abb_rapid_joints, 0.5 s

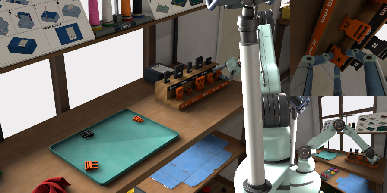R joints 58 40 92 -87 -48 55, 463 -478 77, 80 -4 -59, 59 -3 80, 41, tips 0 -23 144, 29 12 146, -28 11 146. Torso joints 162. Base. Camera -492 1137 879, 61 -65 -46, -73 -68 -1
MoveAbsJ [57.8,40.3,92.1,-87.4,-47.8,55.1], vmax, fine, tool0;
g_MoveTo 40.6;
Set_thumb [0.0,-23.0,144.1];
Set_index [29.1,12.4,145.9];
Set_middle [-28.1,11.1,145.8];
Set_torso [162.4];
Set_base [0.0,0.0,0.0];

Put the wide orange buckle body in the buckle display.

MoveAbsJ [57.6,41.3,91.5,-88.6,-47.3,55.2], vmax, fine, tool0;
g_MoveTo 25.8;
Set_thumb [0.0,-23.1,144.1];
Set_index [18.1,10.4,143.0];
Set_middle [-17.1,9.8,142.8];
Set_base [-0.1,0.2,0.0];
